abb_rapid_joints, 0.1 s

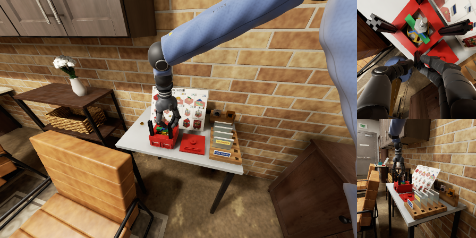R joints 128 8 -117 111 -59 27 -113, 636 88 164, 2 -2 -100, 56 -83 3, 13, tips 0 -18 176, 15 18 178, -15 17 177. Torso joints 603. Base. Head 4 37. Camera 135 -4 586, 80 6 -60, 7 -100 -1
MoveAbsJ [128.4,8.1,-117.1,110.9,-59.3,27.4,-113.3], vmax, fine, tool0;
g_MoveTo 12.8;
Set_thumb [0.0,-17.7,176.1];
Set_index [15.2,17.9,177.7];
Set_middle [-15.2,17.3,177.1];
Set_torso [602.8];
Set_base [0.0,0.0,0.0];
Set_head [4.0,37.1];

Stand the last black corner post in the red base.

MoveAbsJ [128.2,8.1,-117.2,110.9,-59.2,27.3,-113.3], vmax, fine, tool0;
g_MoveTo 17.7;
Set_thumb [0.0,-20.7,176.1];
Set_index [15.2,20.9,177.7];
Set_middle [-15.2,20.3,177.1];
Set_base [0.1,0.0,0.0];
